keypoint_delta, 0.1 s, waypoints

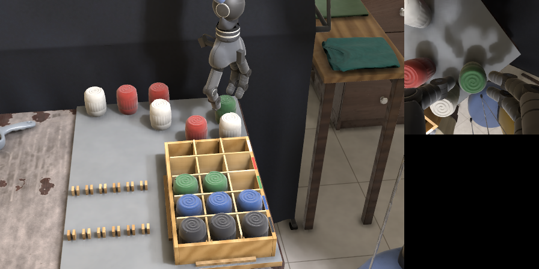R 58 871 1287, -1 100 0, 63 0 78, 57, tips 0 -40 177, 15 39 178, -15 39 178. Camera 972, 0 61 79, 100 1 0

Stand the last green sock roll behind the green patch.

R500507499509500509495499494t500504500i500496500m500496500
